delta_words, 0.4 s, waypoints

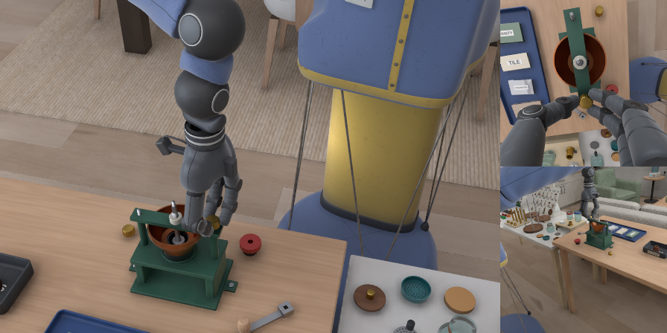R -69 743 691, 0 100 0, 45 0 89, 13, tips 0 -18 176, 15 18 177, -15 17 177. Camera 925, 0 67 74, 100 0 0

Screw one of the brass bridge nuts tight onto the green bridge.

R left 1 away 2 cw 42 close 13t500509496i500492497m500494498
